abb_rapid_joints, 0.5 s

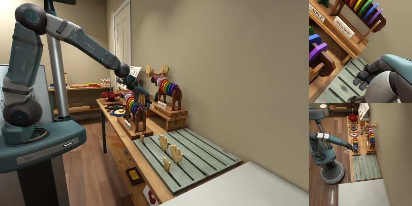R joints -69 7 118 18 0, 226 476 1008, 0 0 -100, 35 94 0, 24, tips 15 27 125, 24 66 126, 6 67 125. Torso joints 574. Base. Camera 789 -92 1254, -62 74 -26, 76 64 3
MoveAbsJ [-69.1,7.1,117.9,18.2,-0.2], vmax, fine, tool0;
g_MoveTo 23.8;
Set_thumb [15.1,27.4,125.0];
Set_index [24.2,65.8,126.0];
Set_middle [6.1,66.6,125.4];
Set_torso [573.9];
Set_base [0.0,0.0,0.0];

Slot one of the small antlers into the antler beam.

MoveAbsJ [-68.9,17.1,123.3,2.7,0.0], vmax, fine, tool0;
g_MoveTo 23.7;
Set_thumb [15.3,27.3,124.9];
Set_middle [6.0,66.7,125.4];
Set_base [-0.1,0.0,0.0];
